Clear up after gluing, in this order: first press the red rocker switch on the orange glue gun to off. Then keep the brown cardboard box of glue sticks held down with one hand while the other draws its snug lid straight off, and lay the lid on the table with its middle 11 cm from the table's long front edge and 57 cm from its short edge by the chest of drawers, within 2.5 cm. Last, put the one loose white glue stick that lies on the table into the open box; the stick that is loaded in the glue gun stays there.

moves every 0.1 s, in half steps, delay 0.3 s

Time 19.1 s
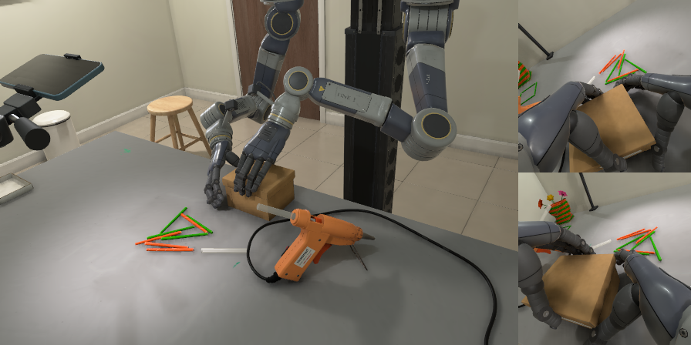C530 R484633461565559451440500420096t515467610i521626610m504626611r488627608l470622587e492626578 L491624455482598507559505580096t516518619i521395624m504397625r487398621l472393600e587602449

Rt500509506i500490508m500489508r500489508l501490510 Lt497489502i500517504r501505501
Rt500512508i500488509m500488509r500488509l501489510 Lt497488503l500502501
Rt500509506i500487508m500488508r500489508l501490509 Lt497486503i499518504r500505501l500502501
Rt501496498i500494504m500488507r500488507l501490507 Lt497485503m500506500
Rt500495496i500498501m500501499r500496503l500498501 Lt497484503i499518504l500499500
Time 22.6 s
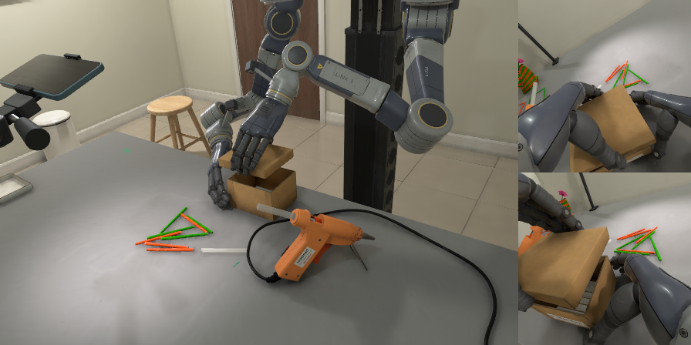C530 R484633461565559451440500420096t514478618i520617618m504617619r488617615l472613596e492626578 L491610455482598507559505580096t516517620i522395624m504396626r488396622l472395601e583595446

R485484515r500502499 L483498515t497484503i499522504m500509500r501507502l500499500
R470474528t501498499 L467498526
R456466541t502502501i500497502m500496503r500496503l500496503 L454498537e452484509
R447462555t502512507i500489507m500488507r500488508l500489508 L445500545l500502501e441480515
R442460566t501512507m500488507r500488507l500492506 L439500550e435480524
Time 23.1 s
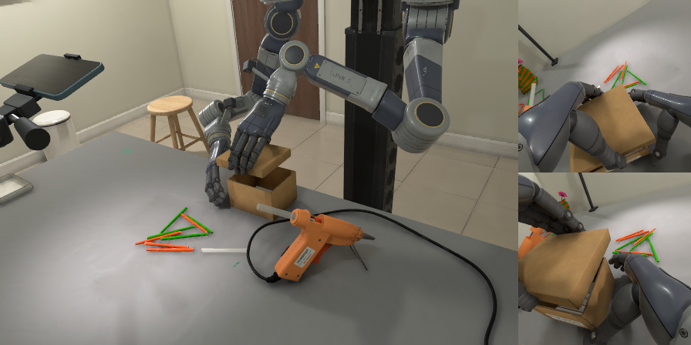C530 R482631463565559451440500420096t513475616i521619616m504619617r487620613l472615594e491626579 L488610457482598507559505580096t516517620i521395624m504396625r488396622l472393601e578594447

R438462574i500491506m500495503r500494503l500496503 L437498550e436480528
R437464580500498500500t500504502m500497502r500496502 L437498550
R439466582t500505502i500499500m499500500e480482533 L439504550r501506501l500499499
R443466583t500509503i500498500m500497501r500498501e480480535 L445510545
R449466587t500499500i500498501m500499501e486482535 L454530537
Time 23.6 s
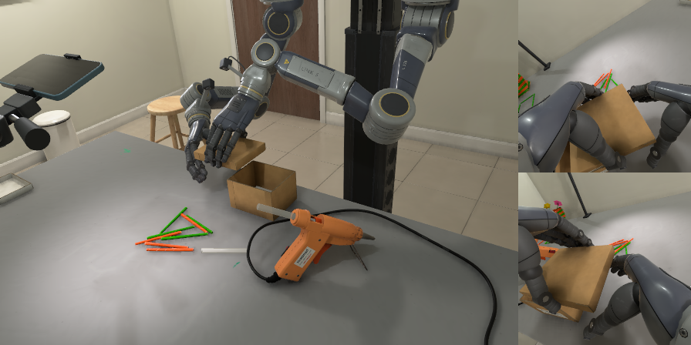C530 R466621480565559451440500420096t515486623i521608623m504608624r488609620l472604602e488623586 L472610470482598507559505580096t516517620i521395624m504397625r488396622l472395602e561588453

R455466589t500497499i501500501e490484535 L464552530
R463466592i502498501e494484534 L475574521
R465468594e496482534 L483582515
R469472588i500501500e494482532 L489576511
R473476578i500504499e492482529 L492564508
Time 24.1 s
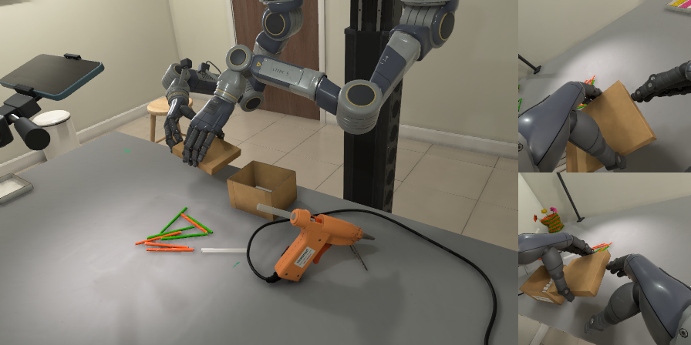C530 R451612503565559451440500420096t515489623i520606624m504607626r488607622l472604602e485618596 L458619480482598507559505580096t516517620i521395624m504397625r488397622l472394601e552589462

R481482557 L498546504
R488488535 L500530500
R497492516 L502518500
L504510500t498488503i500516504m500506501r499505501
Lt499496501i500505501m500502500r500502501
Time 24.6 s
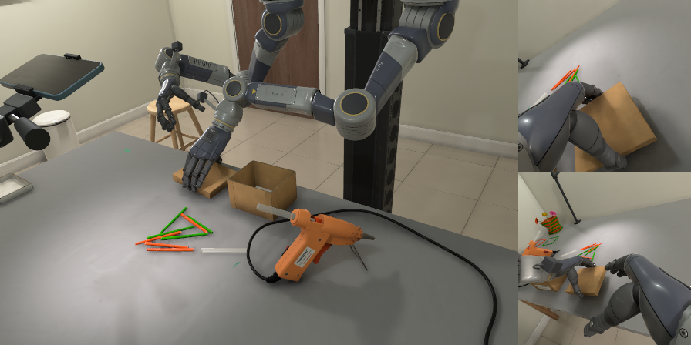C530 R443606523565559451440500420096t515488623i521605624m504607626r488607622l472604602e484615603 L455636482482598507559505580096t516517620i521395624m504397625r488397622l472394601e552595466

R502500500 L502502500t500501499i499499499m500499500r500499500l500499500
Lt500502498i499498498m500498500r500498500l500498498
Lt497503498i499497498m500497500r500497499l500497498
Lt500503498i500496498m500496499r500496498l500496497
Lt501510495i500488493m500487492r500486491l500490492
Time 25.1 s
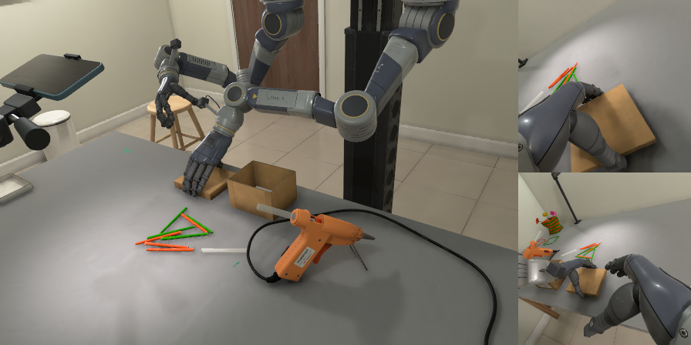C530 R443605525565559452440500420096t515488623i521606624m504607626r488607622l472604602e484614603 L455638482482598507559506580096t515519619i521394623m504395625r488395622l472393600e552595466

Lt501507497m500485491
Lt501504498i500491495m500486491r499489493
Lm500494497
Lm500499500l500499499
Lt500499499m500501501
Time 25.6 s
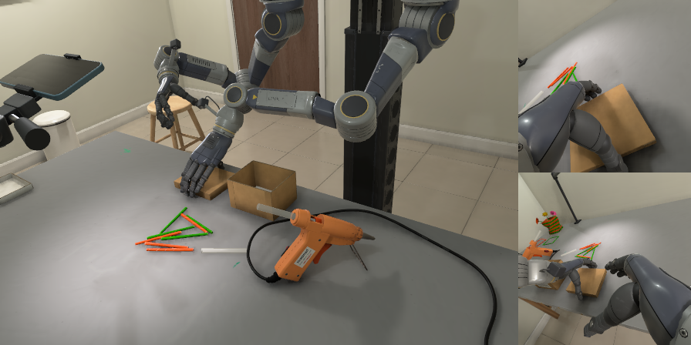C530 R442606525565559452440500420096t515488623i521606624m504607626r488607622l472604602e484614603 L455639482482598507559505580096t515528614i521382616m504381617r488382614l472383592e552595466

Lt498499499
Lt499500499
L502496500
L502484500
L504470500
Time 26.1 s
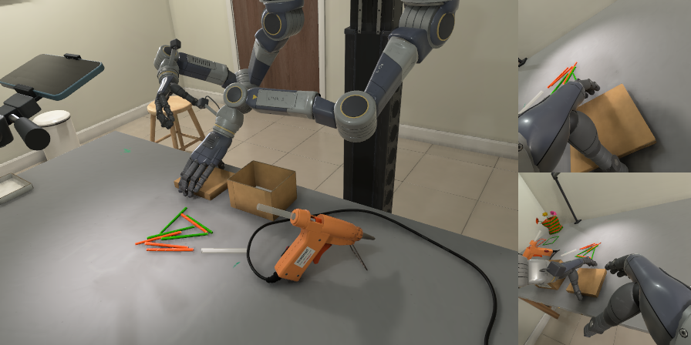C530 R442606525565559452440500420096t515488623i521606624m504607626r488607622l472604602e484614603 L455638482482598507559505580096t515527614i521379615m504378616r487379612l472382591e552595466

L504450500
L502436502e487472491
L502444502e487472491
L502460500
L502478500
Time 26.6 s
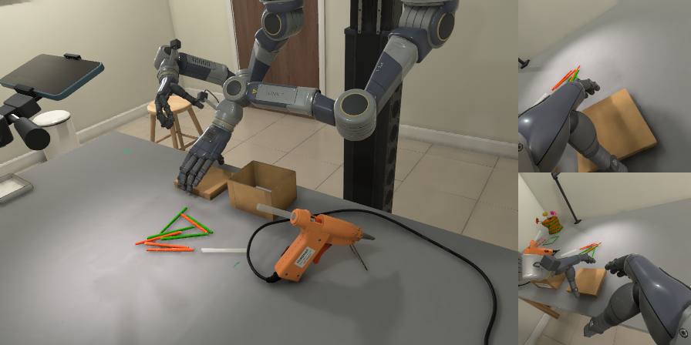C530 R442606525565559452440500420096t515488623i521606624m504607626r488607622l472604602e484614603 L455630482481598507559505580096t515528614i521379615m504378616r487379612l472382591e551592465

hold
hold
hold
Lt500498501i499502501m500508502r500501501
Lt500494505i497507505m500537502r500518504l500507506
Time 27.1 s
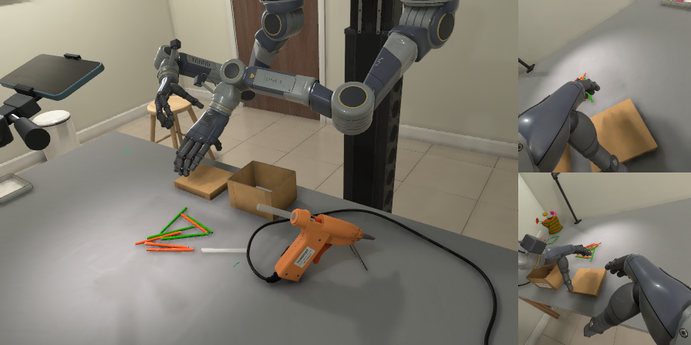C530 R442606525565559452440500420096t515488623i521606624m504607626r488607622l472604602e484615603 L455623482482598507559505580096t515528614i521379615m504378616r487379612l472382591e550589464

Lt501489507i496512507m501566482r501563494l503538515
Lt500487507i495513507m502564462r502575469l506570499
Lt501490505i497509504m502539460r502556452l507569467
Lr502521463l504539455
Lt500498501m501503491r501504484l501510470
Lm500501496l501500492
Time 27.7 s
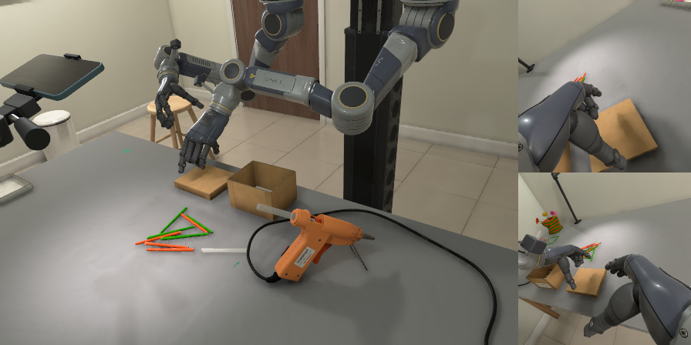C530 R442606525565559452440500420096t515488623i521606624m504607626r488607622l472604602e484615603 L455623482482598507559505580077t515515622i515393623m506453584r489456586l477452592e550589464

Lr500500498l501500498
Lr500500498l501500498
L504496494t500492502i500514502r500500496l500499497
L507494482498500498500t500488501i500519497
L512488463498498496500t500489501i500516495
L516482439498496492500t500490499i500513485
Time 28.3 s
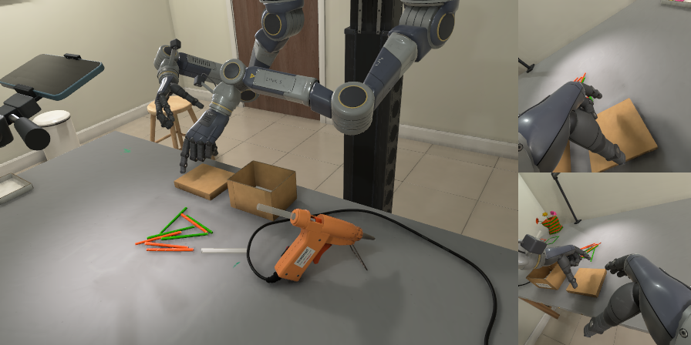C530 R442606525565559452440500420096t515488623i521606624m504607626r488607622l472604602e484615603 L455623482482598507559505580072t515513623i515395624m506457574r490460568l479462561e550589464

L521478421495496490500t500490493i501511486
L525474406493496488500t500488486i501511490
L526472402493496486500t500489484i501508496e516468467
L526472398493496486500t501489488i501503499
L526474398493496486500t500494497i500501500
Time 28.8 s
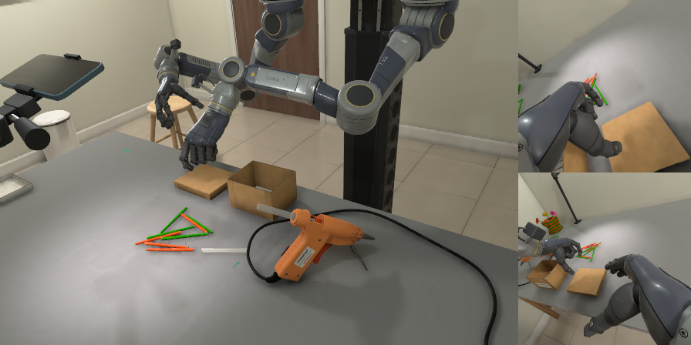C530 R442606525565559452440500420096t515488623i521606624m504607626r488607622l472604602e484615603 L459620467488599504558504582038t516493621i516423609m506457574r490460566l479461559e554586458

L524478402493494486500t500496500i501506499m500500499r500500499l500500499
L524488404493494486500t500497499i500501500m500500501r500500501l500501500
L523510411493496486500t500499498m500500501r500499500
L521534415493496488500t501492496i501506498m500500498r500499498l500500499
L520554423491496488500t500500499i500501500m500500499r500499500l501500500e502500498
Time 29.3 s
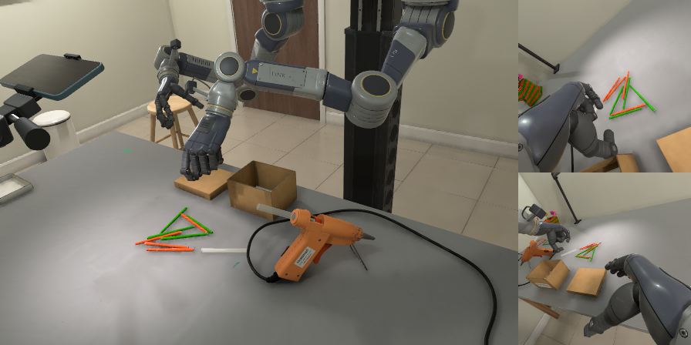C530 R442606525565559452440500420096t515488623i521606624m504607626r488607622l472604602e484614603 L466613439501600497554502584022t516481608i517431607m506457574r490460566l479461559e557578451

L518566429491496488500t501496499i501504499m500500498r500500499l501499499
L516564437493496490500t500501501i499495501m500500501r500501501l500500501
L515556451496496492500l500500501
L510540465496498494500
L507522480496498496500m500500501
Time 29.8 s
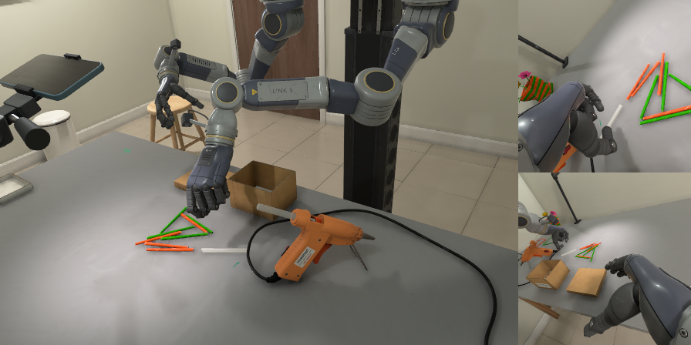C530 R442606525565559452440500420096t515488623i521606624m504607626r488607622l472604602e484614603 L471626417514599492551500586016t517476605i518433607m506457573r490459565l479461559e557579451

hold
hold
hold
hold
L502504500
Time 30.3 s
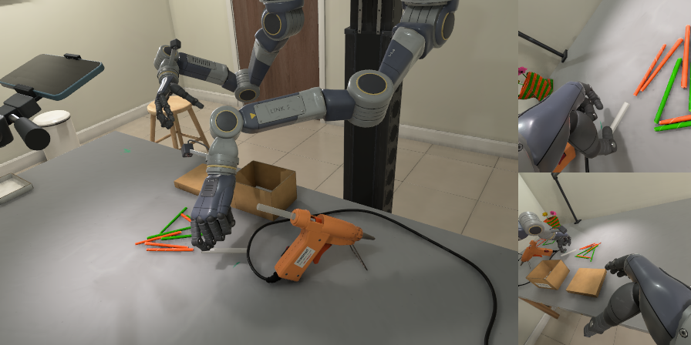C530 R442606525565559452440500420096t515488623i521606624m504607626r488607622l472604602e484614603 L473633410518598490549500587019t516477606i517429607m506457574r490460566l479461560e555580453

L502512500
L504520500
L504526500
L502528500
L502524502
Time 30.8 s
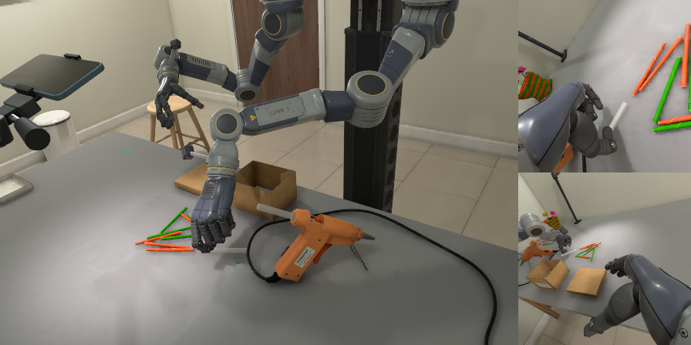C530 R442606525565559452440500420096t515488623i521606624m504607626r488607622l472604602e484614603 L473636410518598489549500587019t516477606i517429607m506457574r490460566l479461560e555581454

L502516502
L504510500
hold
hold
Lt501496500i501504500
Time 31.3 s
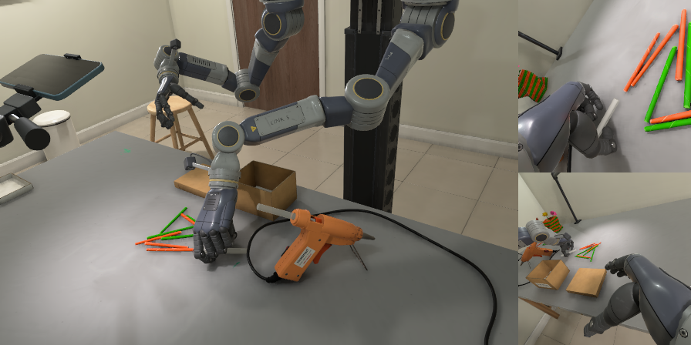C530 R442606525565559452440500420096t515488623i521606624m504607626r488607622l472604602e484614603 L473642410518598489549500587019t516477606i517429607m506457574r490460566l479461560e555583455

Lt501495500
Li501504500
Li500504500
Li500504501
Lt500499500i500504501
Lt500498500i500504500
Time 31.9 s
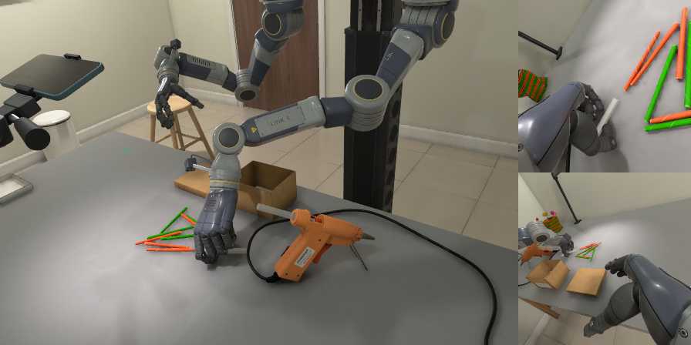C530 R442606525565559452440500420096t515488623i521606624m504607626r488607622l472604602e484614603 L473642410518598489549500587012t517472606i518433607m506457574r490460566l479461560e555583455

L502500502t500497500i500505500
Lt500497500i500505500
Lt500497500i500505500
Lt500497500i500505500
Lt500497500i500505500
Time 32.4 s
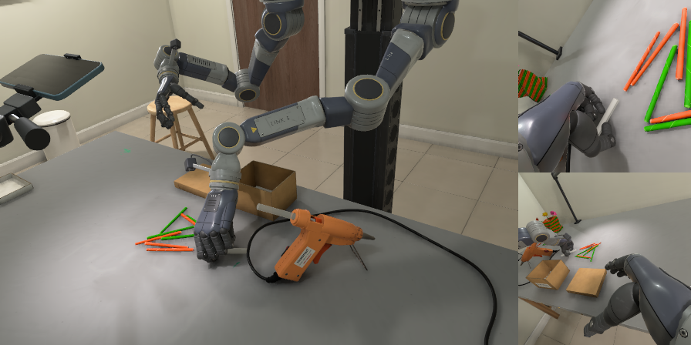C530 R442606525565559452440500420096t515488623i521606624m504607626r488607622l472604602e484614603 L473642410518598489549500587006t517469606i518439607m506457574r490460566l479461560e555583455

Lt500501500i500500501
Lt501499499i501502499m500500499l500500499
Lt501496497i501504497m500500497r500500497l500500497
Lt501493497i501505497l501500497
Lm500500497r500500497
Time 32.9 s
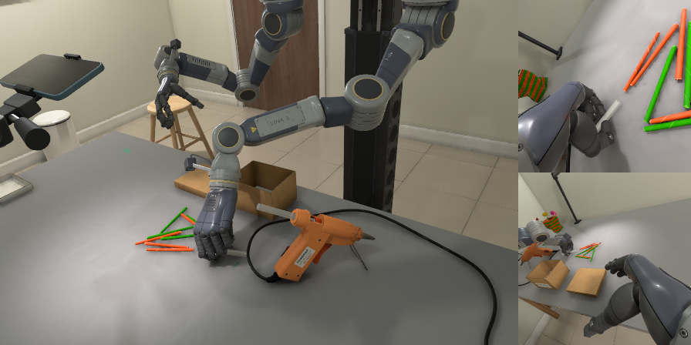C530 R442606525565559452440500420096t515488623i521606624m504607626r488607622l472604602e484614603 L473642410518598489549500587002t517468607i519443608m506457574r490460566l479461560e554583455

Lt501494498i501506498m500500497r500500497l501499497
Lm500500497
Lt501493497m500500497r500500497
Li501507497m500500497r500499497l500500498
hold
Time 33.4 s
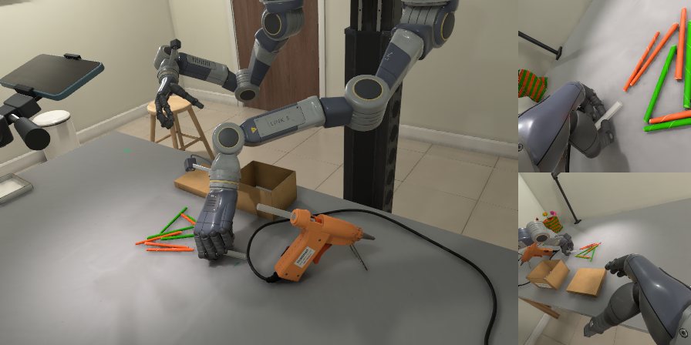C530 R442606525565559452440500420096t515488623i521606624m504607626r488607622l472604602e484614603 L473642410518598489549500587000t518466606i519444607m506457570r490460562l479461555e555583455

L504492500t501494497i501506497m500500497r500499497l500499498
L504484502t501493497m500500497
L502466500t500495498i500504498r500499498l500499499
L504448502t500497499i500503499m500499499r499498499
L509438510500506500500m500499501r499499500
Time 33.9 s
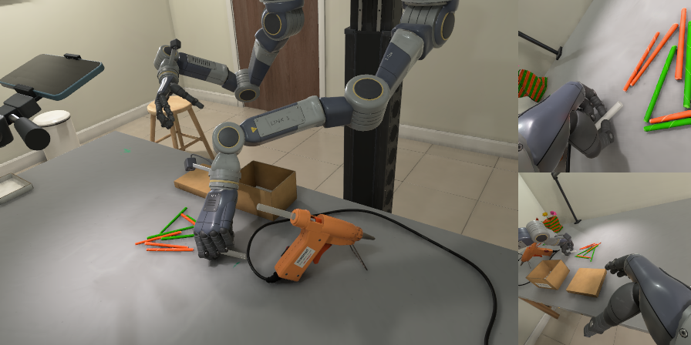C530 R442606525565559452440500420096t515488623i521606624m504607626r488607622l472604602e484614603 L473641410518598489549500587000t518466606i519445608m506456565r490459558l479460552e555583455

L513440517502512500500r500500501l500500501e524484473
L519452525502520500500t501496498
L524464535502526502500i500504498
L529474542502530502500
L531478544502534500500i501504498r500499500
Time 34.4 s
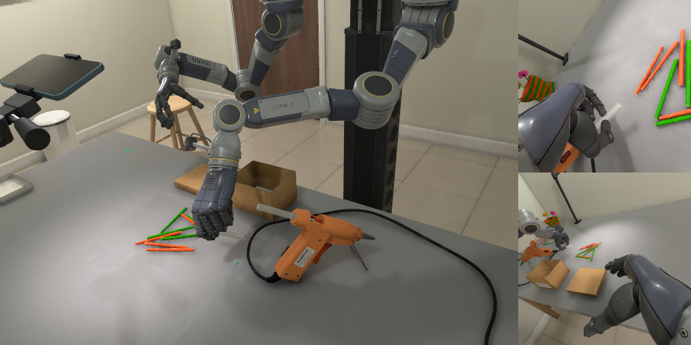C530 R442606525565559452440500420096t515488623i521606624m504607626r488607622l472604602e484614603 L475628412517598489555500584001t517466607i519445608m506456565r490458557l478459552e561580449

L533482546504534500500t501495497i501505497m500500499r500499499l500500499
L533482546504534500500t501494497e547512483
L531480546502534502500t501493497i501506497m500500498l500499499e547508483
L531482546502534502500r499499499
L531486546504534500500i501507496
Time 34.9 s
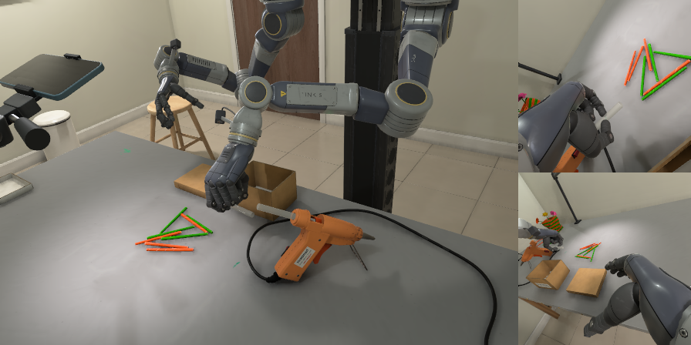C530 R442606525565559452440500420096t515488623i521606624m504607626r488607622l472604602e484614603 L482621424512598486577499564001t517466606i519445608m506455564r490458557l478459552e575585443

L529490546504534500500
L529494548502534502500
L529498550502534502500t501494497i501506497m500499500l501500499
L527498551504534500500t501496498i501504498e532508498
L527498549504534500500t501497499i501503499m500500501l501500500e528504498
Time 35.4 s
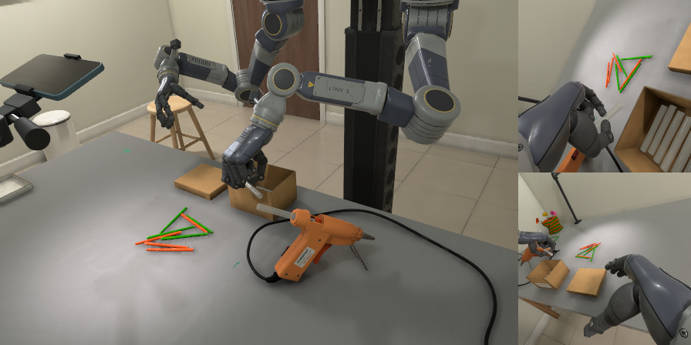C530 R442606525565559452440500420096t515488623i521606624m504607626r488607622l472604602e484614603 L489618437506599484593500536000t517466606i519445608m506456563r489457556l478458551e587588441

L525500547502532500500i501503498m500501502r500501501l500501501
L522500541502528500500l500501502
L516498529502520502500i500503498m500500502r500501502
L511500519502512502500l501500501
L507500510502506500500m500500501
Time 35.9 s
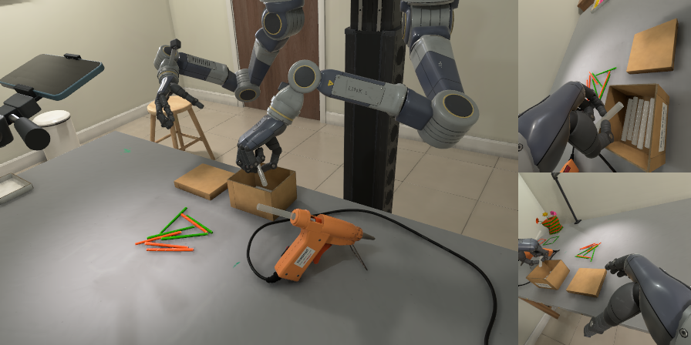C530 R443606525565559452440500420096t515488623i521606624m504607626r488607622l472604602e484614603 L496618450501599485600500505001t517466607i519445608m506456564r490457557l478459551e594591441

hold
hold
hold
L502504500
L502514502
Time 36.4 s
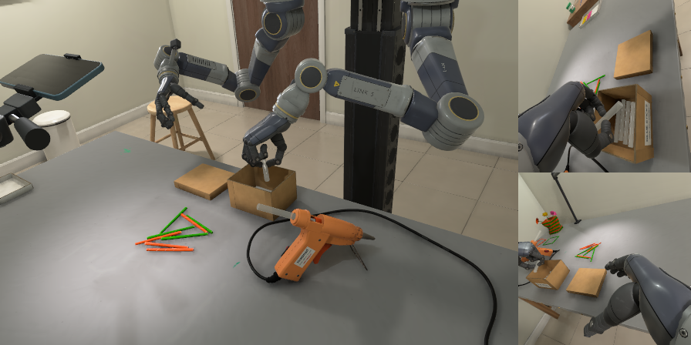C530 R442606525565559452440500420096t515488623i521606624m504607626r488607622l472604602e484614603 L497618454499599486600500497001t518466607i519445608m506456566r490458558l478459553e595592441

L502526502
L502536500
L502546500
L502550502e511518509
L502548502
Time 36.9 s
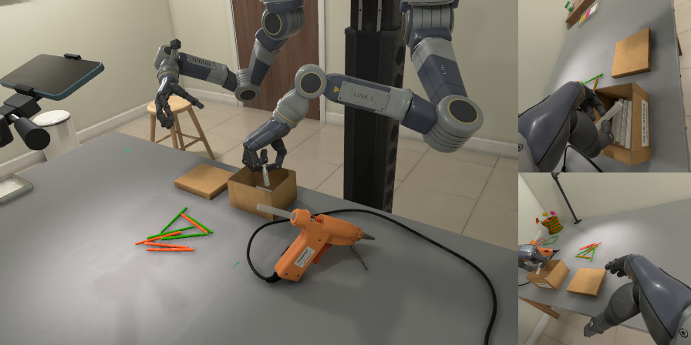C530 R442606525565559452440500420096t515488623i521606624m504607626r488607622l472604602e484614603 L497623454500599486600500497001t518466607i519445608m506456566r490458558l478459553e596595443

L502542500
L502534500
L502524500
L502516500
L502510500t501497499i501502499
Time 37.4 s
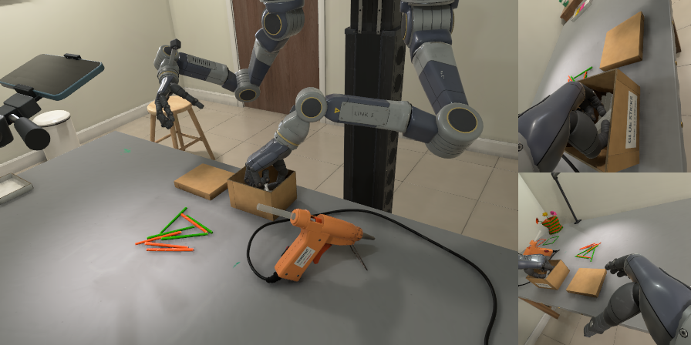C530 R442606525565559452440500420096t515488623i521606624m504607626r488607622l472604602e484614603 L497635454500599487600500497001t518466607i519445608m506456566r490458558l478459553e599600446

Lt500499500i500501500
Lt500501500i500499500
Lt500502500i499498500
Lt500504500i499497500
Lt500505500i499496500
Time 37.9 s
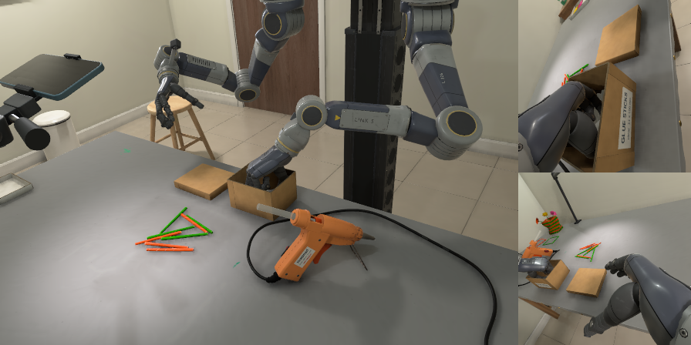C530 R442606525565559452440500420096t515488623i521606624m504607626r488607622l472604602e484614603 L497638454500599486600500497002t517467607i519444608m506456566r490458558l478459553e599601447

Li499493500m500500502r500500502l500501502
Lt500501499m500500506l500501504
Lm500501507r501503504
Lr500502504l500500503
Lm500500503r500501505
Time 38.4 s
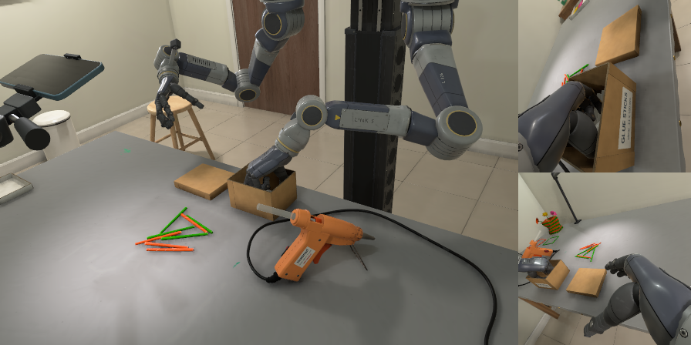C530 R442606525565559452440500420096t515488623i521606624m504607626r488607622l472604602e484614603 L497638454500599486600500497011t517472607i518436608m506456568r490458560l478460555e599601447

Ll500500502
hold
hold
L502488502l501501501
L502476502
L502456500
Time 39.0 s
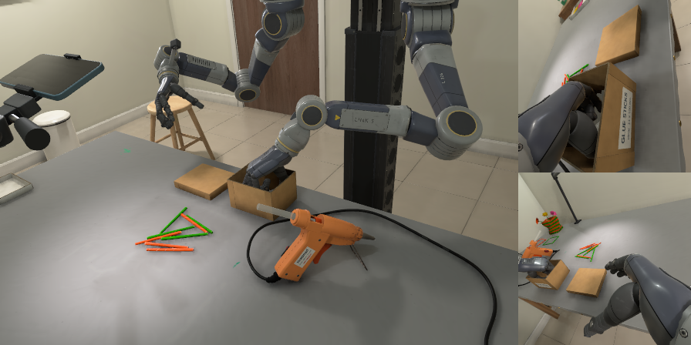C530 R442606525565559452440500420096t515488623i521606624m504607626r488607622l472604602e484614603 L497638454500599486600500497010t518471606i517435608m507456574r490460566l478460559e599601447

L502438500
L504426504498500500500
L508422508496500502500t500504500i500496499e489460477
L517420521494500504500t499512502i499488499
L526424533490500507500t498511503i498486501
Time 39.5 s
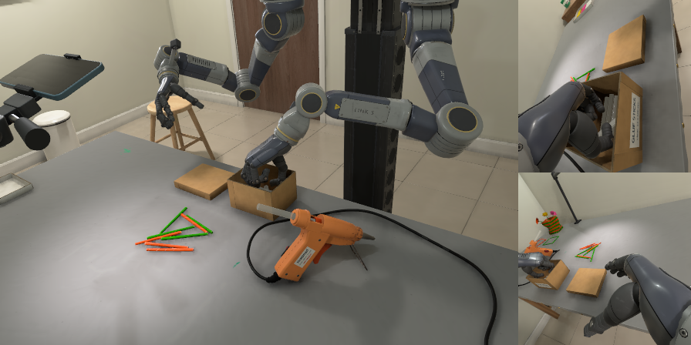C530 R442606525565559452440500420096t515488623i521606624m504607626r488607622l472604602e484614603 L497627454499599486600500497010t518471606i517435608m507456574r490460566l479461559e597596443

L537428546487500511500t498510502
L545432553485500513500
L545440555485500511500
L541448550485500511500e491474490
L530462538488500509500
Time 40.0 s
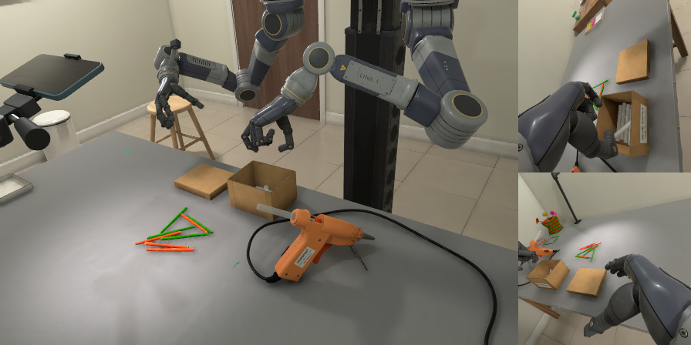C530 R442606525565559452440500420096t515488623i521606624m504607626r488607622l472604602e484614603 L503606462492597477600507497030t516484609i516421609m506456574r490460566l479461559e597589440

L519476525494500504500
L509488512
L504496504
hold
L502498500498500500500
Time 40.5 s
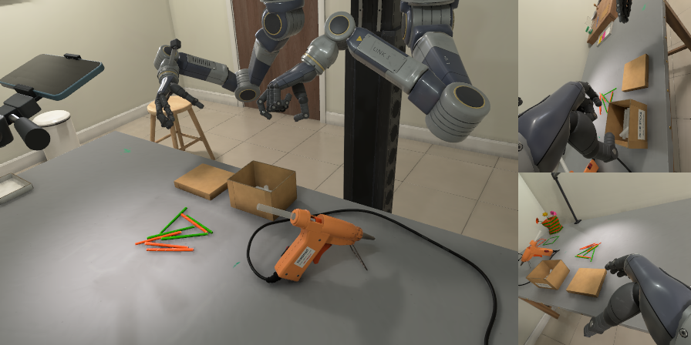C530 R443606525565559452440500420096t515488623i521606624m504607626r488607622l472604602e484614603 L511596472485593467599514496032t515486608i516421609m507456574r490460566l479461559e595585438

hold
L502500502
hold
hold
hold
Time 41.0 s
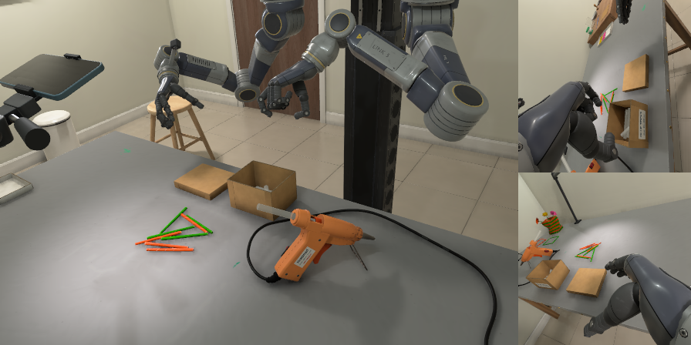C530 R442606525565559452440500420096t515488623i521606624m504607626r488607622l472604602e484614603 L511595472485593467599514495032t515486608i516421609m507456574r490460566l479461559e595585438

hold
hold
hold
hold
hold
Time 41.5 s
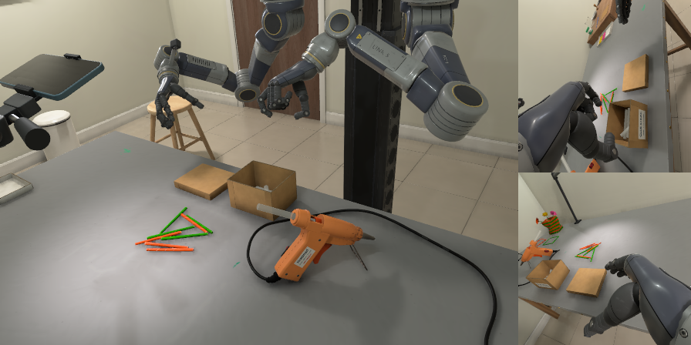C530 R443606525565559452440500420096t515488623i521606624m504607626r488607622l472604602e484614603 L511596472485593467599514495032t515486608i516421609m507456574r490460566l479461559e594585438

hold
hold
hold
hold
hold
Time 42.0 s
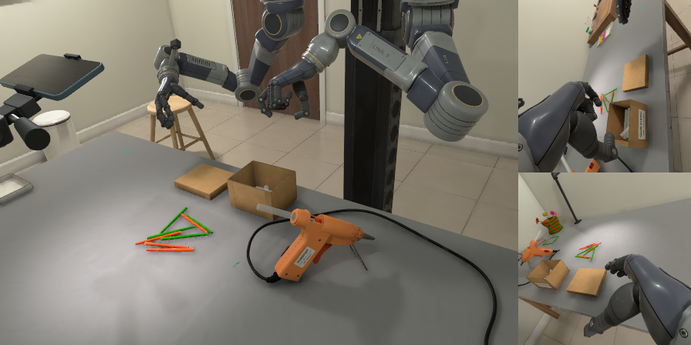C530 R443606525565559452440500420096t515488623i521606624m504607626r488607622l472604602e484614603 L511596472485593467599514495032t515486608i516421609m507456574r490460566l479461559e594585438

done
